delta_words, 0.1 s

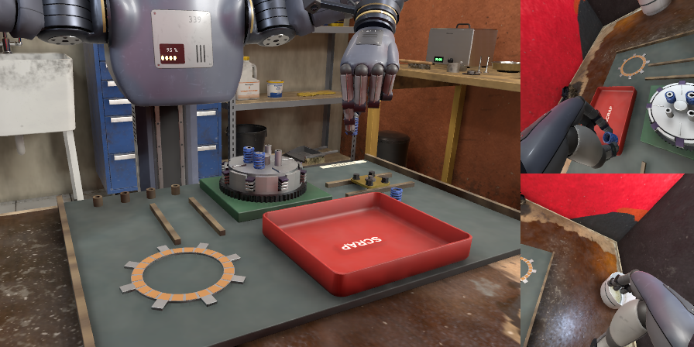R -341 -29 505, 0 100 0, 1 0 -100, 96, tips 15 -12 123, 21 106 124, 4 106 125, -13 107 122, -28 104 102. L 135 128 634, 0 100 0, 31 0 95, 6, tips 15 -31 125, 16 -59 126, 7 -45 63, -10 -42 56, -22 -42 51. Camera 268, 1 31 95, 100 -2 0

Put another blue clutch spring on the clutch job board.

R right 0 L right 50 down 17 near 13 tipaway 0 close 6t501491498i501508498m500500500r500500500l501501500
